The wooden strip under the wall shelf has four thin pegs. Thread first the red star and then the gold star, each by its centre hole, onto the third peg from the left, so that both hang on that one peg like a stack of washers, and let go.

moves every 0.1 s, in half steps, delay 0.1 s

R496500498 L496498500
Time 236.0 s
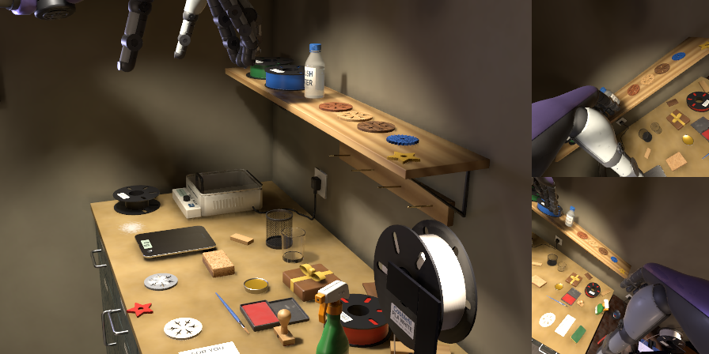C519 R465548544500600500593500536168t526481716i537682718m507683719r478684713l451681680e376439423 L468566689500600500407500465168t526518716i537318718m507317719r478316713l451319680e341535743

R496498498
Ri501500500m501500500r500482502l500496502
Ri503500500m502500500r501428488l503461511
Ri504500500m503500500r503399448l510408492
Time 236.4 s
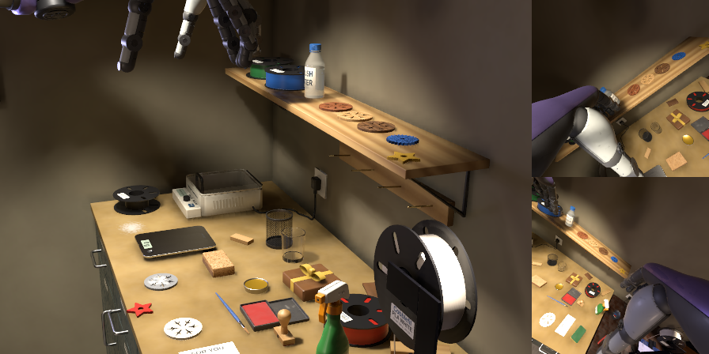C519 R465548544500600500593500536168t526482716i538682718m508683719r478668714l451676683e376439423 L469566689500600500406500465168t526518716i537318718m507317719r478316713l451319680e341535743

Rm503500500r504420408l513398442
Rr504466430l508441422
Rl502487443
Rl500501480
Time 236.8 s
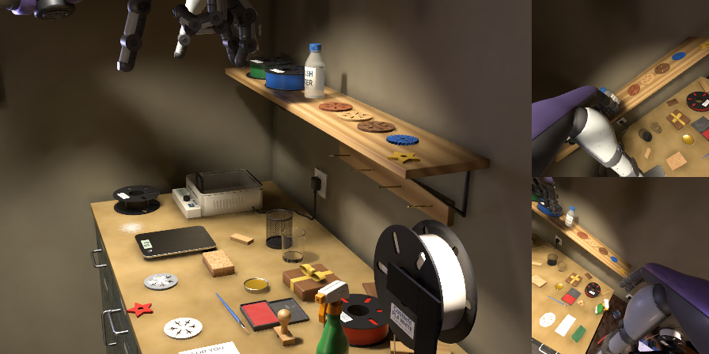C519 R465548544500600500594500535168t526481716i541682718m511683719r483569624l463566619e376439423 L468566689500600500406500465168t526518716i537318718m507317719r478316713l451319680e341535743

Rt500501500i500498501m500499500r500502492l500502491
R495498490502500500500t500509502i500488501m500491500 L496498498
R493500481504500500500t500514502i500486501m500488500r500501495 L494498500
R487502463510500497500t500513501i501489500m500488500l501500500 L494496502
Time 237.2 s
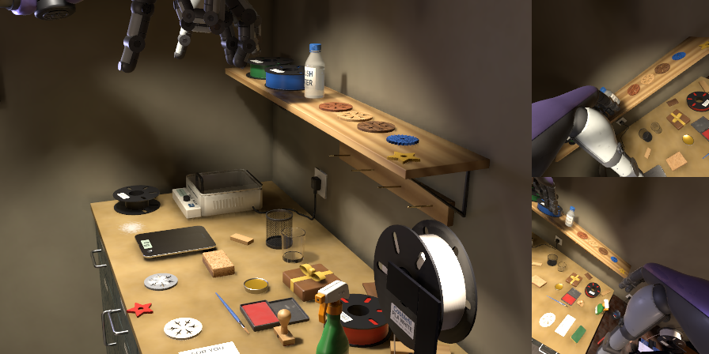C519 R465548543500600501593500536162t526486717i541672720m511677719r483571616l462569604e376440422 L468566689500600500406500465168t526518716i537318718m507317719r478316713l451319680e341535743

R482504445514500497500i501490500m500488500 L492494505
R477506434516500499500i500489500m500488500 L490494505
R479506433516500499500i500490500m500488500 L490494505
R481506437514500499500t500504498i500490499m500488500 L493496509
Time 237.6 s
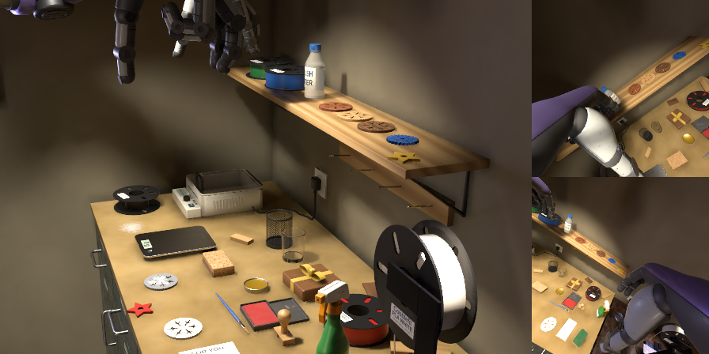C519 R462549532503599512593493536135t526498719i541658720m511660719r483570616l463568604e370453404 L467566690500600500406500465168t526518716i537318718m507317719r478316713l451319680e340535744

R482506445510500501500t500510500i500490500m500488500 L495498510
R485506457506500504500t500512500i500488500m500488500 L494498506
R487504461504502506500t500512500i500488500m500488500 L494498504
R485504459504502506500t500511500i500488500m500488500 L494496504
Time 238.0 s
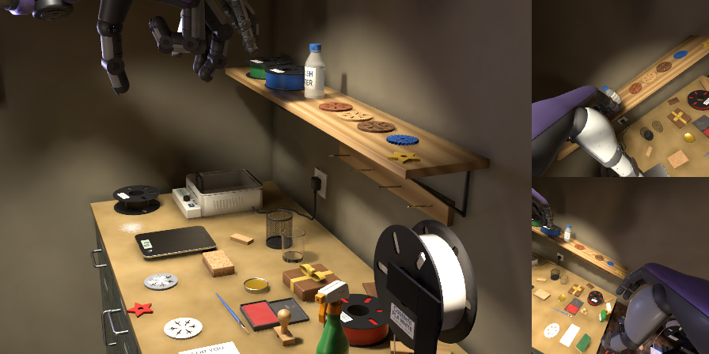C519 R459551524504597524593488535108t526509718i542643720m511644719r483570616l463568604e363479384 L467566692500600500406500465168t526518716i537318718m507317719r478316713l451319680e339536745

R483504455504500504500t500511500i500488500m500488500 L492496505
R480506449502500504500t500511500i500488500m500488500e499542488 L492496503
R482506453502502504500t500511500i500488500m500488500e482478499 L494496502
R487502463500502504500t500511500i500489500m500488500e474426506 L496498504
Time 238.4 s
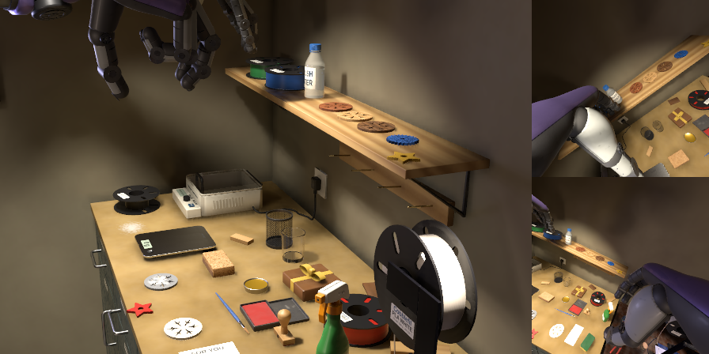C519 R456554518501596529593488535077t526524718i541627719m511628719r483570616l463568604e362505376 L466566693500600500406500465168t526518716i537318718m507317719r478316713l451319680e338536746

R490482469500500500500t500511500i500495500m500495500 L495498508
R484478477502500498500t500511500i500497500m500496500e506502502 L492498507
R486486479502500498500t500512500e522532500 L494496500
R486498479502498500500t500501500i500498500e528538502 L496496496
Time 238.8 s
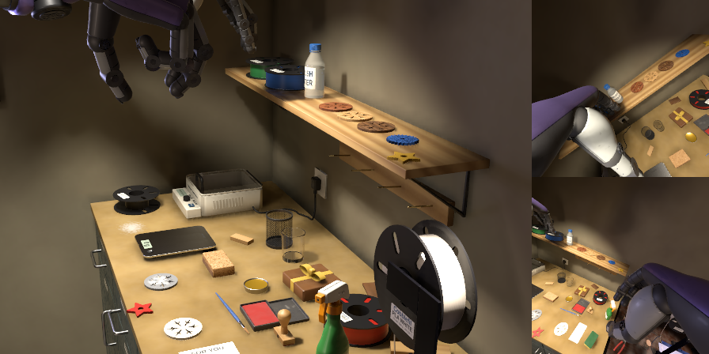C519 R455553515500595533593488535055t527538718i541619720m511619719r483570616l463568604e354500374 L465566695500600500406500465168t526518716i537318718m507317719r478316713l451319680e337536747

R485510483502496502500t500506499i499495499m500496499r500500497l500500498e530546500 L496496500
R485508487502498500500t500505500i500500499m501500500r500500499l501500500e532550500 L496498504
R485506489502498502500t500509499i500498499m500498499r500500498l500500499e536550497 L494498504
R487506489502498502500t500501500i501503500m500502500r500500501e538546497 L494498502
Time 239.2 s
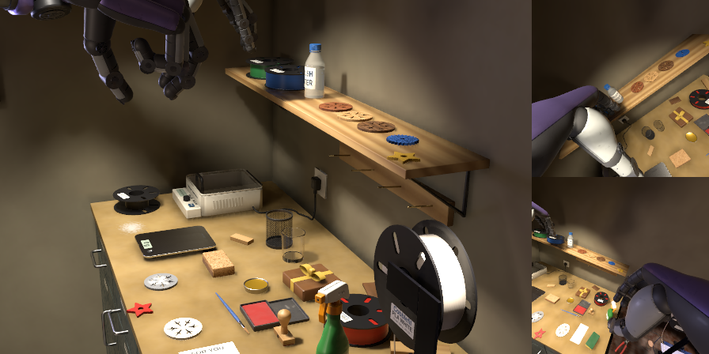C519 R453554512499594535593487535045t527545718i541616719m511617719r483570614l463568603e347496373 L465566695500600500407500465168t526518716i537318718m507317719r478316713l451319680e337536747

R489504487504498502500i500502501l500500501e536540499 L496496500
R489504485504498502500e530536498 L496496502
R477512482511496507500r500500501 L491496509
R462524479519492513500 L487496517
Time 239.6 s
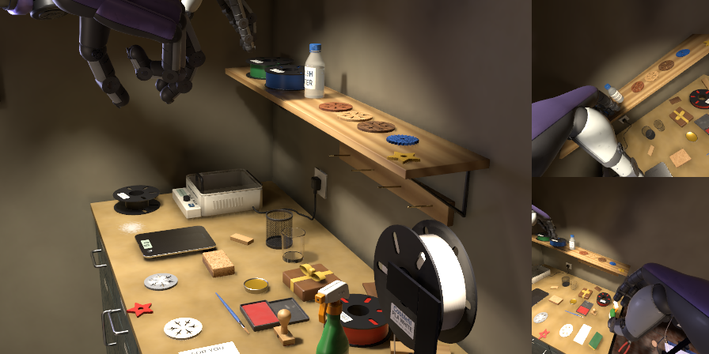C519 R452556510497592540592487536046t526546717i541618719m511618719r483570615l462568604e341493372 L465565696500600500406500465168t526518716i537318718m507317719r478316713l451319680e336536748

R459530491521490516500 L486494521
R461532511519488519500 L484494521
R465534539514486521500 L488496523
R469532563508486523500 L490498523
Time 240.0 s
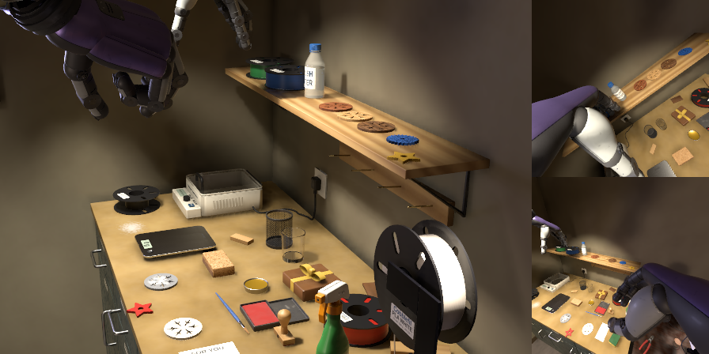C519 R443562511483583553590492542046t527545717i541618719m511618719r483570616l463568604e335495370 L462565701500600500406500465168t526518716i537318718m507317719r478316713l451319680e333536751

R475526574499488520500 L490498523
R481518572497490514500 L488496521
R485510565497492508500 L487494515
R489508561496494504500 L489494511
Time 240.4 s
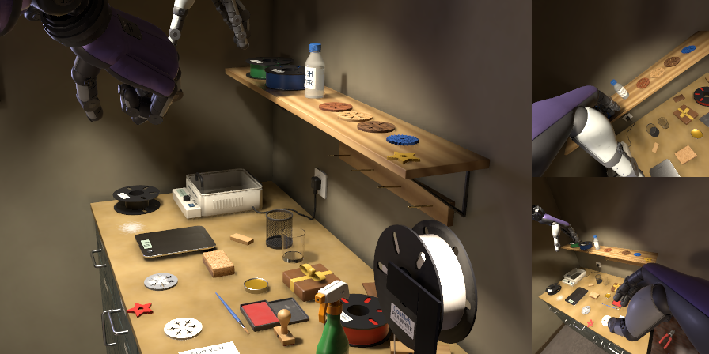C519 R438567527466579551586505550046t527545717i541618719m511618719r483570616l463568604e354509372 L460565706501600500406500465168t526518716i537318718m507317719r478316713l451319680e329537754

R492506561494496502500e628636551 L491496511
R495506565494496500500e627628565 L493498513
R495504573492494499500e634620582 L493498513e508494495
R496504575490494499500e635608594 L491498511e508496493
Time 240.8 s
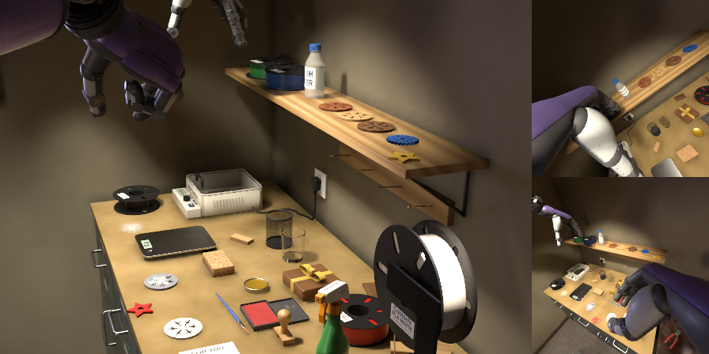C519 R436569541462581545585511552046t527545717i541618719m511618719r483570616l463568604e374530380 L459564708500600500406501465168t526518716i537318718m507317719r478316713l451319680e327537755

R496502577488494495500e632590606 L493494509
R494504579485492493500e629574617 L492496507
R492506583483492489500 L492496507
R492508587483492487500
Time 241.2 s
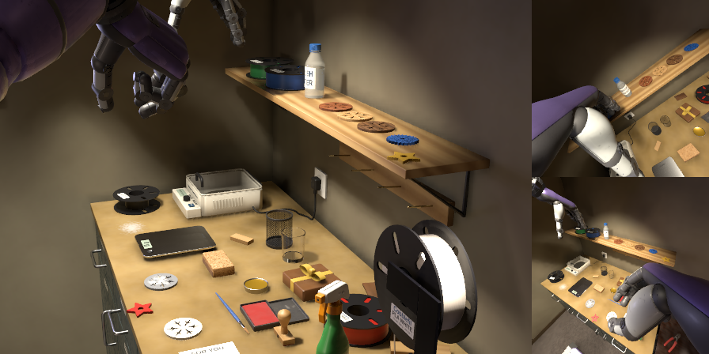C519 R436571557462586534583515554046t527545717i541618719m511618719r483570616l463568604e398546398 L458564710500600500407500465168t526518716i537318718m507317719r478316713l451319680e325536757

R487510591483492483500 L496498502
R483514592483492481500
R478518588482490479500
R474522586484488479500
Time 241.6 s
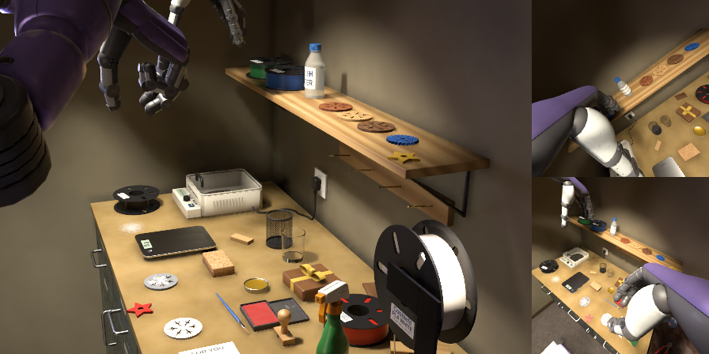C519 R435575575471594520582514556046t527545717i541618719m511618719r483570616l463568604e419552425 L457564711500600500407500464168t526518716i537318718m507317719r478316713l451319680e325536757

R468526585486488479500
R464532583488488479500
R462534579490486479500
R459536575493484481500
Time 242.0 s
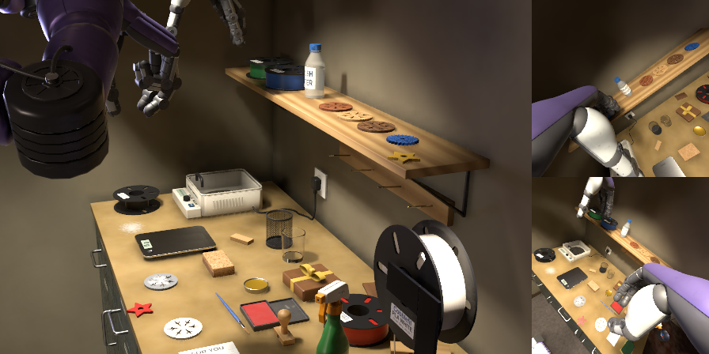C519 R430581593484598507579509561046t527545717i541618719m511618719r483570616l463568604e431552452 L457564711500600500407500464168t526518716i537318718m507317719r478316713l451319680e325536757

R459536567495486482500
R460536557497486486500
R465530547499488488500
R473526536499490490500
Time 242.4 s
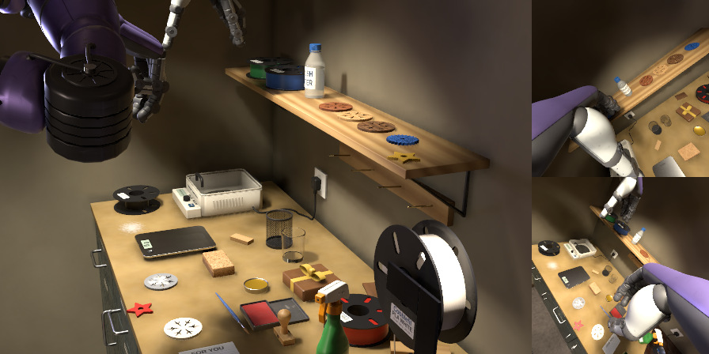C519 R423589607496600500573503568046t527545717i541618719m511618719r483570616l463568604e436553471 L457564711500600500407500464168t526518716i537318718m507317719r478316713l451319680e325536757

R478520526502492494500
R483514517502494498500
R489506509502496500500
R494502502
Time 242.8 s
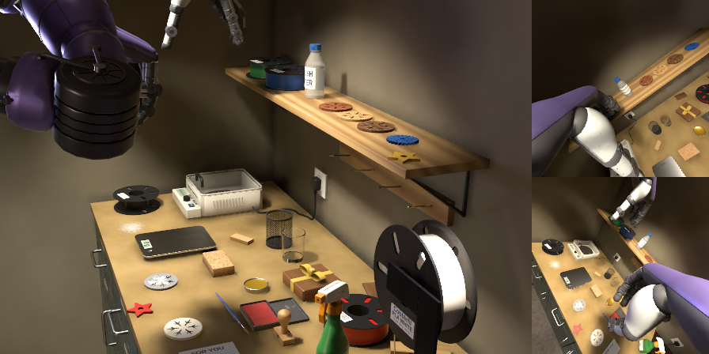C519 R419593612500600499570500571046t527545717i541618719m511618719r483570616l463568604e436554479 L457564711500600500407500465168t526518716i537318718m507317719r478316713l451319680e325536757

R496500498
L496498498
hold
hold
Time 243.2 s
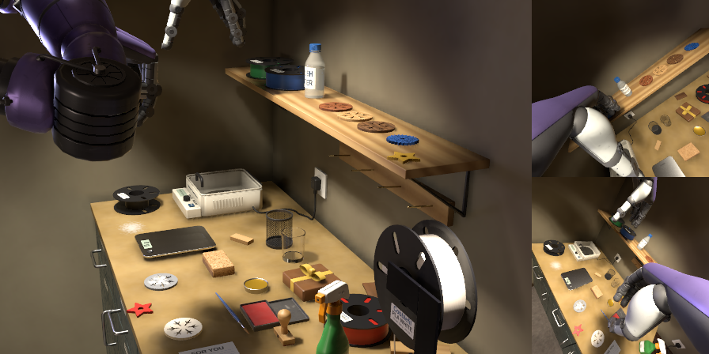C519 R419593613500600500570500572046t527545717i541618719m511618719r483570616l463568604e436555479 L457564711500600500406500465168t526518716i537318718m507317719r478316713l451319680e325536757

hold
hold
hold
R494496498 L494494496
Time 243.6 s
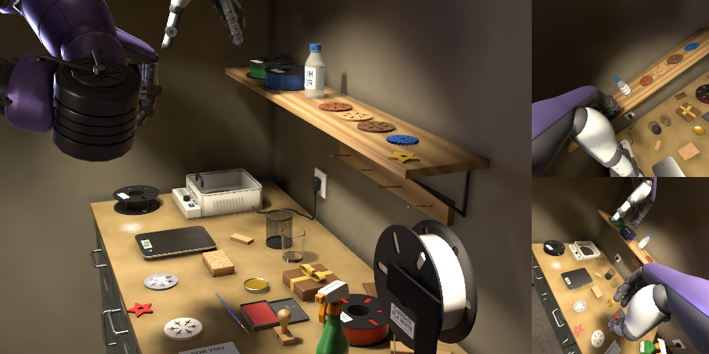C519 R419593612500600500570500572046t527545717i541618719m511618719r483570616l463568604e436555478 L457564711500600500406500465168t526518716i537318718m507317719r478316713l451319680e325536757

hold
hold
hold
hold
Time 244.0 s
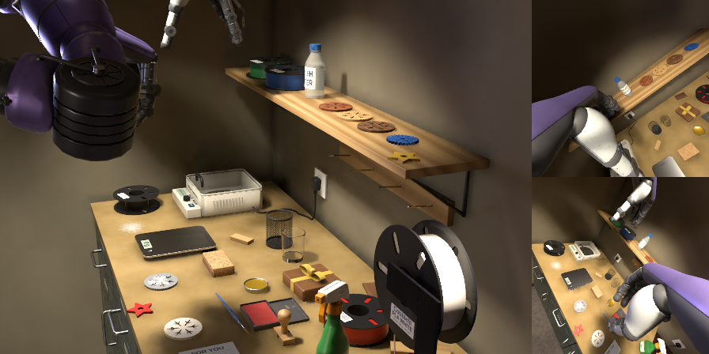C519 R419593612500600500570500572046t527545717i541618719m511618719r483570616l463568604e436555478 L457563711500600500407500465168t526518716i537318718m507317719r478316713l451319680e325536757

hold
R496502500 L496500498e519514485
R494508498 L496506498e521526482
R496516498e502506494 L498516498e523540480
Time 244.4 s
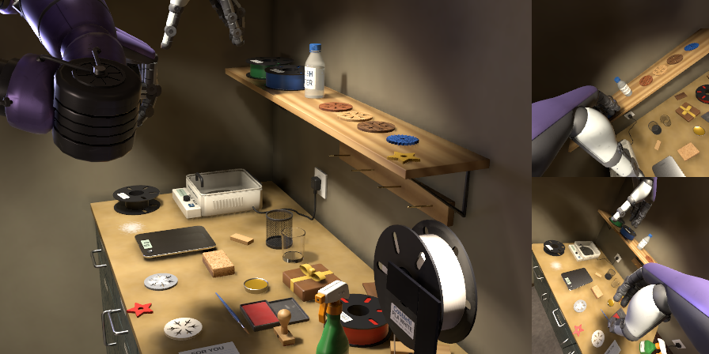C519 R419593612500600500570500572046t527545717i541618719m511618719r483570616l463568604e436555479 L457564711500600500407500464168t526518716i537318718m507317719r478316713l451319680e325536757

R498520500e504506494 L498524498e524546478
R498526500e502518494 L498528498e522550478
R496534500e500528494 L498534496e522554478
R496540498e499532492 L498538496e523556480
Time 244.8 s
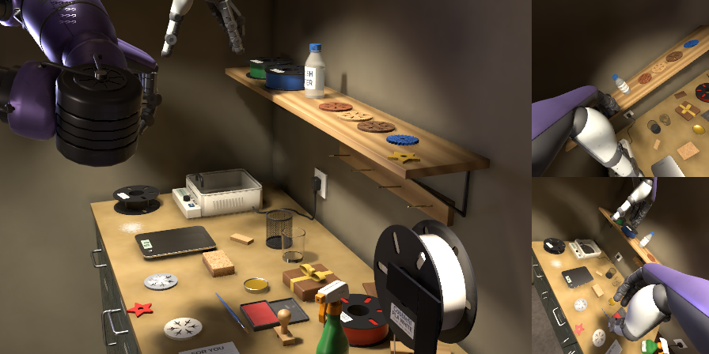C519 R419599612500600500570500572046t527545717i541618719m511618719r483570616l463568604e437557478 L457570711500600500406500465168t526518716i537318718m507317719r478316713l451319680e326545756

R496546498e499538492 L496546496e521562480
R496546498e500540494 L498546498e519560481
R496540500e500540496 L498542500e519556483
R496540500e500542498 L496540500e521554482
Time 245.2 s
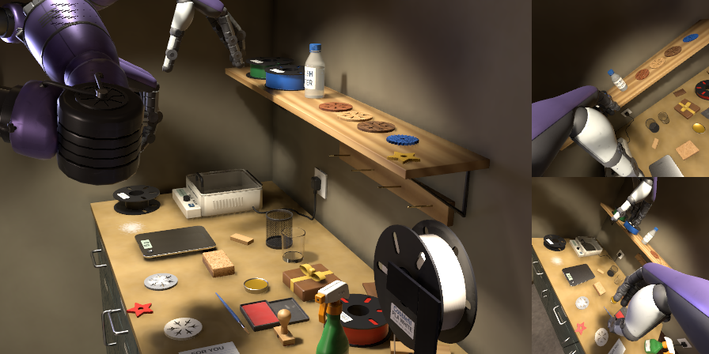C519 R419609612500600500570500572046t527545717i541618719m511618719r483570616l463568604e437563477 L457580711500600500407500465168t526518716i537318718m507317719r478316713l451319680e327557754

R496540500e500542498 L496540498e521556482
R496544498e500544496 L498542498e519556483
R496542498e500544496 L498542498e519554483
R496542500e500544498 L498542498e519554483
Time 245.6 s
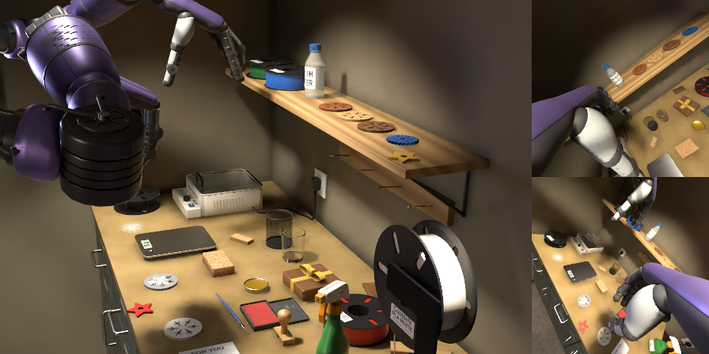C519 R419619612500600500570500572046t527545717i541618719m511618719r483570616l463568604e438571476 L457590711500600500406500465168t526518716i537318718m507317719r478316713l451319680e328569753

R498538500e500542498 L498538496e519552483
R498536498e500542498 L498536498e519548485
R498538498e500542498 L498536498e519550485
R496542500e500546500 L496542498e517554485
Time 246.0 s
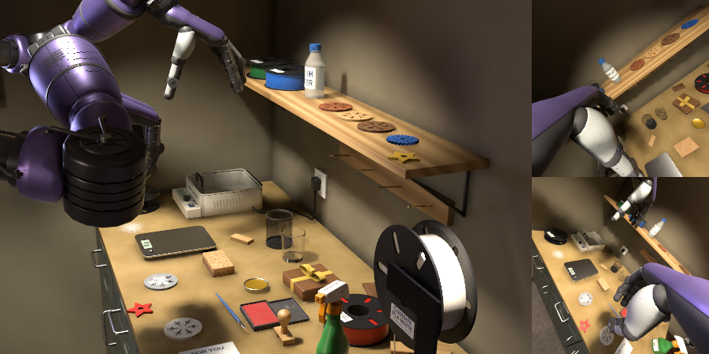C519 R419628612500600500570500572046t527545717i541618719m511618719r483570616l463568604e438579476 L457599711500600500407500464168t526518716i537318718m507317719r478316713l451319680e329580753

R496540500e500546500 L496542498e517552485
R496540500e500544498 L498542500e517552485
R496536498e502542498 L498534498e517546485
R498538498e502544498 L498536498e517548485
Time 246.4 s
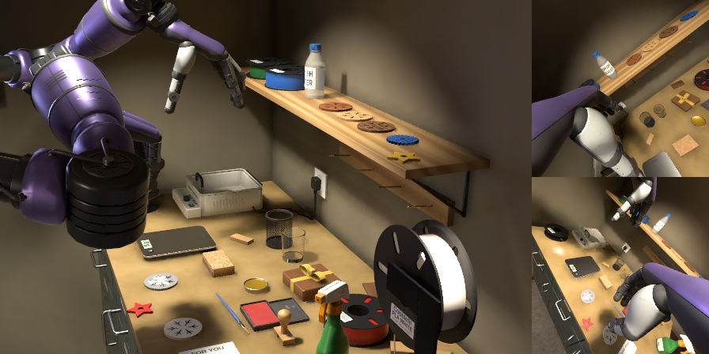C519 R419638612500600500570500572046t527545717i541618719m511618719r483570616l463568604e438588476 L457609711500600500406500465168t526518716i537318718m507317719r478316713l451319680e330591752

R498540500e502546500 L498538498e517550485
R496544500e502548500 L498544498e517554485
R496544500e502548500 L498544500e517554485
R498540498e502546500 L496540498e517552487
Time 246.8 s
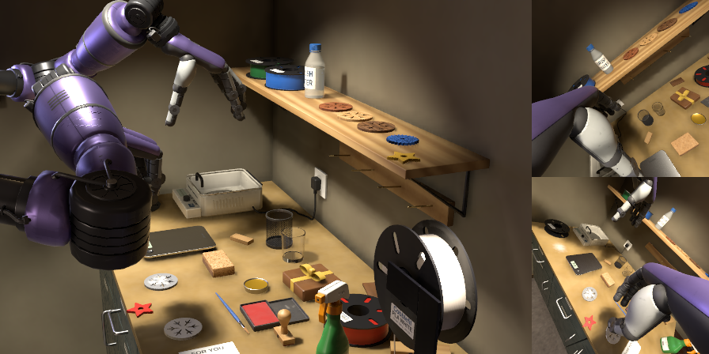C519 R419647612500600500570500572046t527545717i541618719m511618719r483570616l463568604e439596476 L457618711500600500407500464168t526518716i537318718m507317719r478316713l451319680e330602751

R498538498e502546500 L498540496e517552487
R496540500e502548500 L498542498e517554485
R498540500e502546500 L498540498e517552485
R498540500e502546500 L498538500e517550487
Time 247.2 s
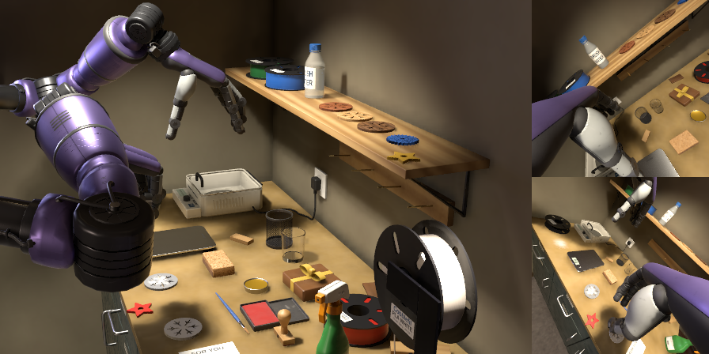C519 R419657612500600500570500572046t527545717i541618719m511618719r483570616l463568604e440605476 L457627711500600500406500465168t526518716i537318718m507317719r478316713l451319680e331613751

R496540498e502548500 L496540498e517552487
R496540498e502548500 L498540498e517552487
R498540500e502546500 L498540500e517552487
R498540500e504546500 L498540500e517550487
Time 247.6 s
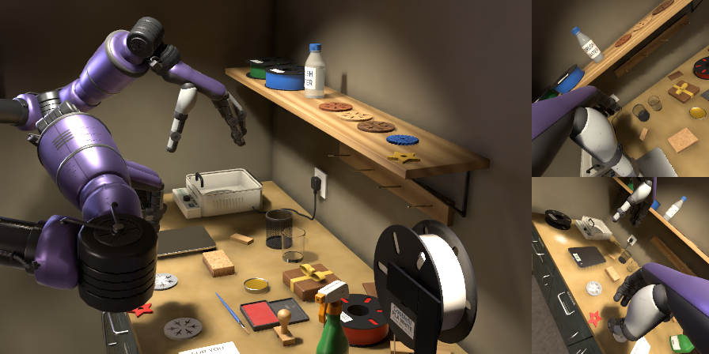C519 R419666612500600500570500572046t527545717i541618719m511618719r483570616l463568604e441614477 L457637711500600500407500464168t526518716i537318718m507317719r478316713l451319680e333624750

R496540500e504546500 L498540498e517552487
R496540498e504548500 L498540498e517554487
R498542498e504550500 L496540498e517554487
R498542500e504548500 L496540498e517554487
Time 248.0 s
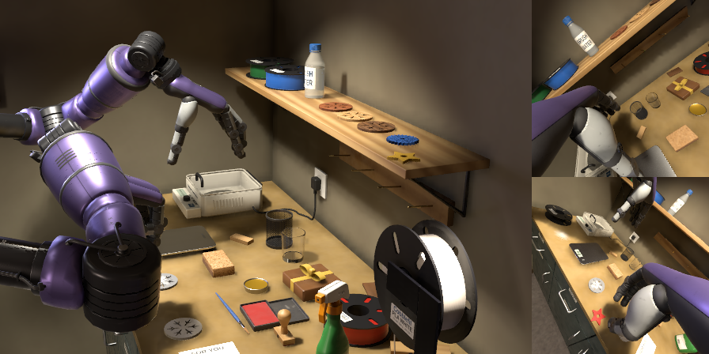C519 R419675612500600500570500572046t527545717i541618719m511618719r483570616l463568604e442622477 L457646711500600500407500465168t526518716i537318718m507317719r478316713l451319680e334635750

R498538500e504546502 L498538498e519552487
R496534500e506544502 L498536498e521552484
R496532498e506542502 L498532498e521550484
R498526500e506538502 L498524498e521544486
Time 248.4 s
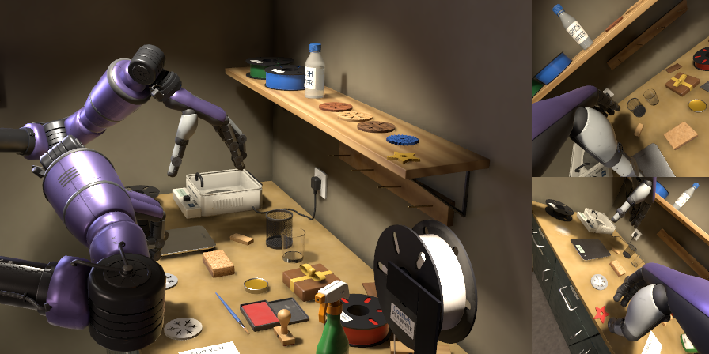C519 R419684612500600501570500572046t527545717i541618719m511618719r483570616l463568604e443631477 L457655711500600500407500464168t526518716i537318718m507317719r478316713l451319680e336647749

R498518500e504528500 L498518498e519534485
R498512500e502516500 L498510498e515524485
Le513514485
R496502498
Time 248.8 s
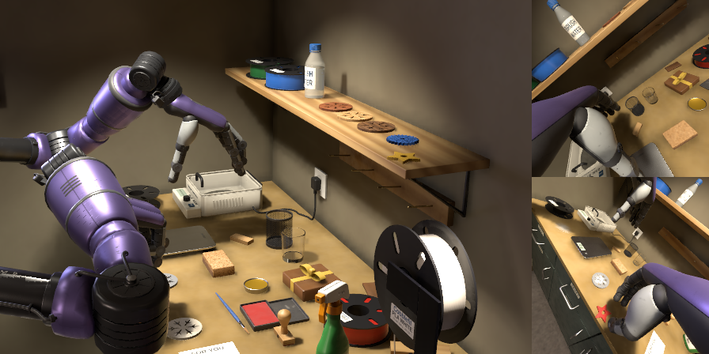C519 R419687612500600500570500572046t527545717i541618719m511618719r483570616l463568604e444635478 L457658711500600500406500465168t526518716i537318718m507317719r478316713l451319680e338654748

hold
hold
hold
hold
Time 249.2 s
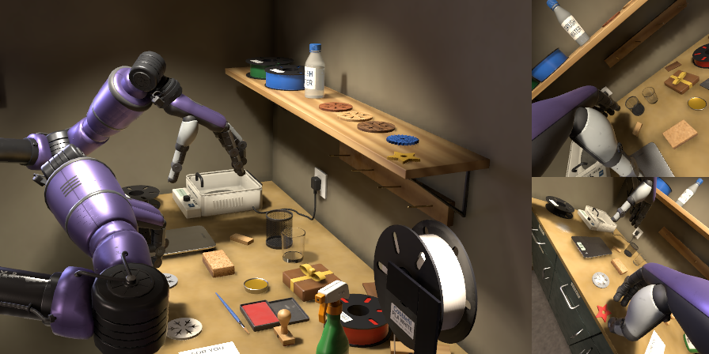C519 R419688612500600500570500572046t527545717i541618719m511618719r483570616l463568604e444635478 L457658711500600500406500465168t526518716i537318718m507317719r478316713l451319680e338655748

R498508502
R500518506
R505532512
R507542516
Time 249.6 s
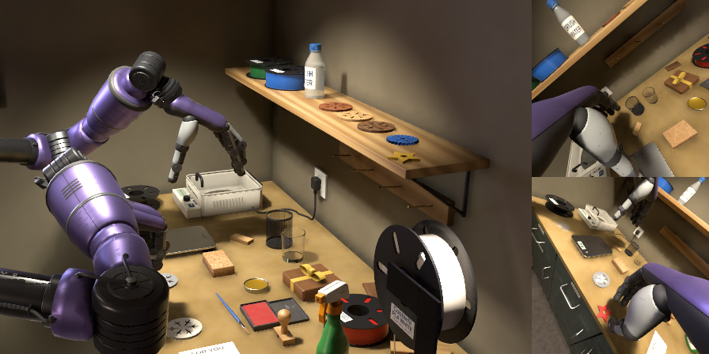C519 R419691613500600500570500572046t527545717i541618719m511618719r483570616l463568604e444637478 L457658711500600500407500465168t526518716i537318718m507317719r478316713l451319680e338655748

R507550516500500498500
R507552516
R505546514
R505540510
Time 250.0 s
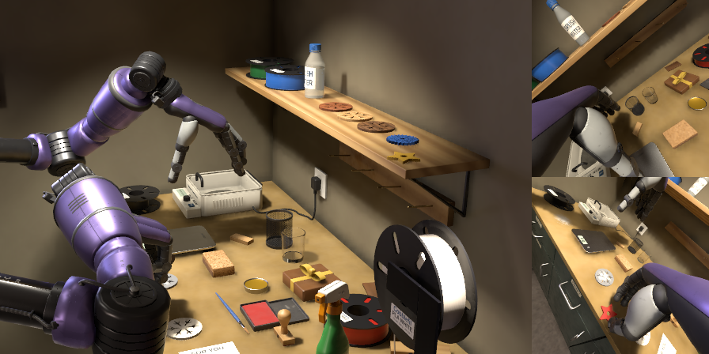C519 R422702617500600499570501572046t527545717i541618719m511618719r483570616l463568604e443642480 L457658711500600500407500465168t526518716i537318718m507317719r478316713l451319680e338655748

R502532506
R500528504
R498526502
R498524500
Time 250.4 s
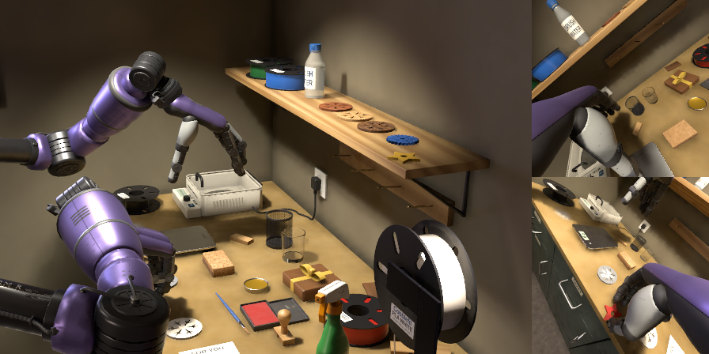C519 R423709619500600499570500572046t527545717i541618719m511618719r483570616l463568604e443647481 L457658711500600500407500465168t526518716i537318718m507317719r478316713l451319680e338655748

R498520500
R498514500
hold
hold
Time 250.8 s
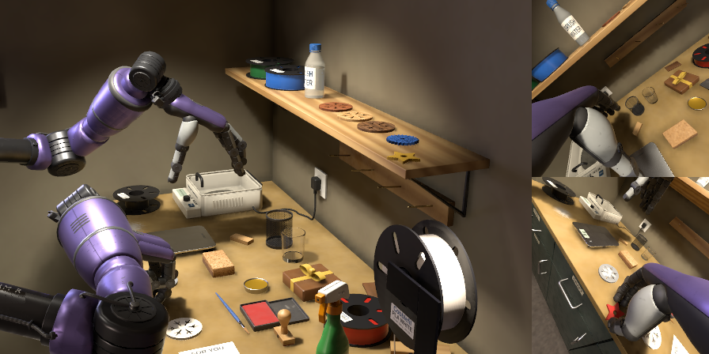C519 R423712619500600500570500572046t526545717i541617719m511618719r483570616l463568604e442649480 L457658711500600500406500465168t526518716i537318718m507317719r478316713l451319680e338655748

hold
Rt500501500
hold
Ri501502501
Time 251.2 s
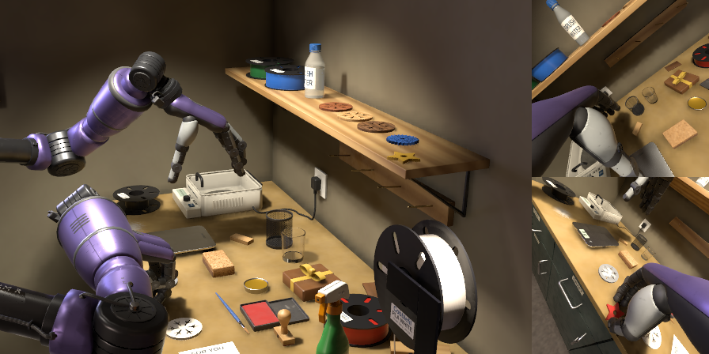C519 R423712619500600500570500572046t526545717i541617719m511618719r483570616l463568604e442649480 L457659711500600500406500465168t526518716i537318718m507317719r478316713l451319680e338655748

Rt500501501
hold
Rt499504500i500496500m500497500
Rt500506500i500494500m500496501
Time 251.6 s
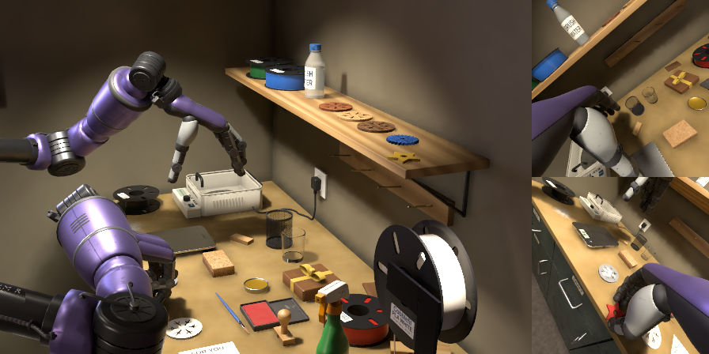C519 R423712619500600500570500572045t527546718i542618720m511618719r483570616l463568604e442649480 L457658711500600500406500465168t526518716i537318718m507317719r478316713l451319680e338655748

Rt500507499i500493499m500496500
Rt500507499i500493499m500495500
Rt500507499i500494500m500495500
Rm500495500
